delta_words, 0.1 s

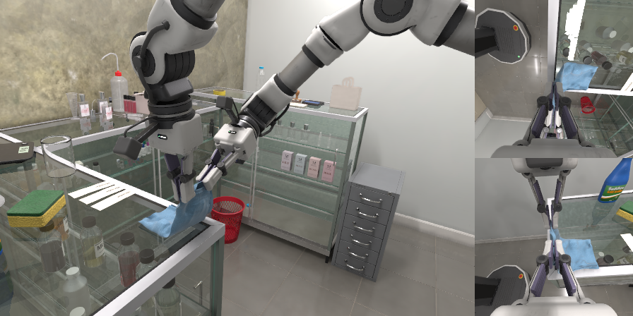R -45 242 509, -47 47 -74, -83 4 55, 3. L -78 237 450, 10 99 9, -86 4 52, 2. Camera 1346, 2 36 93, 100 -5 0

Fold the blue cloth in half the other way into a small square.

R left 12 away 8 tipnear 3 cw 5 tipright 7 open 3 L left 15 down 1 away 9 tipnear 3 tipright 4 close 2
